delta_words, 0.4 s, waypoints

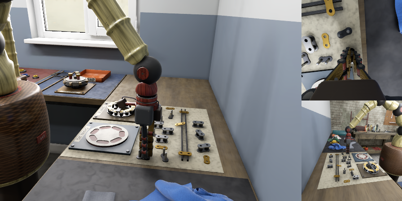R -3 436 635, 0 100 0, -21 0 -98, 6. Base. Camera 1261, 1 37 93, 100 -4 0

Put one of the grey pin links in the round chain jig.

R left 8 up 36 away 4 close 6
